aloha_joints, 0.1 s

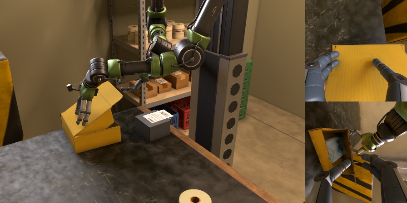R joints -58 -28 120 -28 -80 67, 375 -74 1069, 94 -12 -33, 32 -4 94, 25, tips 0 -21 145, 12 21 146, -12 21 146. L joints -27 16 72 36 -63 86, 578 -81 974, 37 -5 -93, -22 -97 -4, 80, tips 0 49 145, 12 -48 147, -12 -48 147. Torso joints 840. Base. Camera 990 1053 1612, -51 -74 -44, -82 57 0
[-0.476, 0.285, 1.254, 0.627, -1.100, 1.507, 0.63, 0.000, 0.049, 0.145, 0.012, -0.048, 0.147, -0.012, -0.048, 0.147, -1.013, -0.485, 2.097, -0.494, -1.389, 1.176, 0.20, 0.000, -0.021, 0.145, 0.012, 0.021, 0.146, -0.012, 0.021, 0.146, 0.840, 0.000, 0.000, 0.000]

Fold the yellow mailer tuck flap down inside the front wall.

[-0.474, 0.284, 1.251, 0.634, -1.097, 1.503, 0.64, 0.000, 0.049, 0.145, 0.012, -0.048, 0.146, -0.012, -0.048, 0.147, -1.030, -0.487, 2.085, -0.517, -1.380, 1.197, 0.22, 0.000, -0.023, 0.146, 0.012, 0.023, 0.147, -0.012, 0.022, 0.147, 0.840, 0.000, 0.000, 0.000]
